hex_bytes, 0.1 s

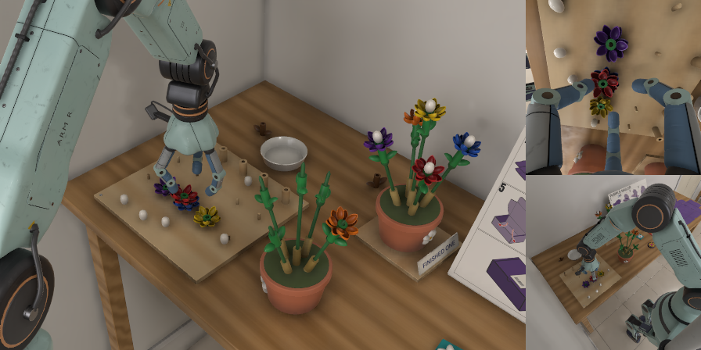R -114 808 952, -2 100 0, 90 2 43, 58, tips 0 -37 147, 32 19 147, -32 19 147. Base. Camera 1658, 1 64 77, 100 -2 0

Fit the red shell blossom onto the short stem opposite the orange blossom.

7FF7C680D8C17F8800985800800800800800800800800800800800800
